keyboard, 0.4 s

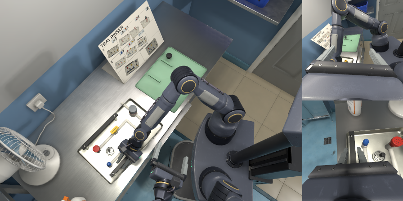R -122 1136 143, -47 69 -55, -76 0 65, 29. L 101 840 146, 28 34 90, 86 34 -39, 110. Camera 1217, 2 92 40, 100 -2 0

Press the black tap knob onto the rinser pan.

R> d13 r38 w38 e11 z23
